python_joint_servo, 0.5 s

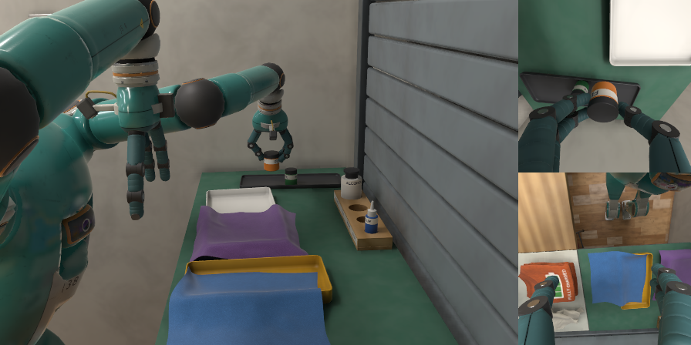R joints 152 83 -75 127 133 -100 -8, 328 -176 242, 0 0 -100, 0 100 0, 126, tips 0 -75 146, 12 74 147, -12 74 147. L joints 140 -1 108 99 -111 -70 -65, 520 444 106, 1 38 -93, -100 -1 -1, 34, tips 0 25 145, 12 -27 146, -12 -26 147. Torso joints 336. Base. Camera 484 -841 477, 0 95 -31, 100 -1 -3
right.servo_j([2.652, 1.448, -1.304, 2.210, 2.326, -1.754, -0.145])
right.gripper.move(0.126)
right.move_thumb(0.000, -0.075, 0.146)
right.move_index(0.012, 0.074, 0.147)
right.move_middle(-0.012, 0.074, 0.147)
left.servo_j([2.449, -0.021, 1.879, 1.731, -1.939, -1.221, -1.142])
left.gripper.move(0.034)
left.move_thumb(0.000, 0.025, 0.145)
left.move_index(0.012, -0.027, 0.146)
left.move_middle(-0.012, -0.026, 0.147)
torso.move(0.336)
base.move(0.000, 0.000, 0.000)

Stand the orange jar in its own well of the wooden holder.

left.servo_j([2.510, -0.190, 1.941, 1.647, -1.894, -1.228, -1.245])
left.gripper.move(0.019)
left.move_thumb(0.000, 0.013, 0.142)
left.move_index(0.012, -0.017, 0.144)
left.move_middle(-0.012, -0.016, 0.144)
